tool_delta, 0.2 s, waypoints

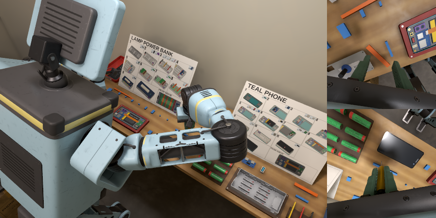R 101 936 724, 0 100 1, -100 0 -8, 13. L -323 1001 987, 1 100 0, 29 0 -96, 50. Base. Camera 1075, -1 75 67, 100 1 0

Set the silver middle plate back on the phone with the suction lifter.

R500500500500500500487 L465459500500499468500 B500500500
